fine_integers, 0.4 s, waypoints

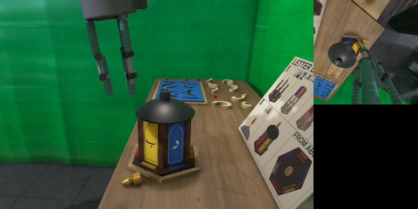R 280 -274 249, 3 -12 -99, -98 20 -5, 45. Base. Camera -200 -404 383, 93 11 -34, 12 -99 0
28024,-27387,24898,19480,-23933,1735,4493,0,0,0

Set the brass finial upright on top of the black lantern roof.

28004,-27340,14409,19474,-23927,1745,4493,-9,-2,0
